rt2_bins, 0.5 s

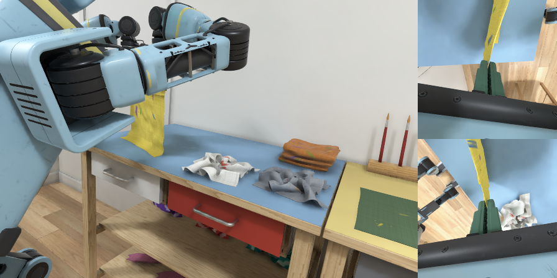R 464 -98 1016, 3 -2 -100, 95 -33 3, 3. L 553 148 1019, 3 -2 -100, -94 33 -3, 2. Base. Camera -200 -667 1058, 85 47 -23, 50 -86 9

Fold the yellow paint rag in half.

0 151 120 110 131 133 128 241 151 120 110 130 134 128 255 128 128 128
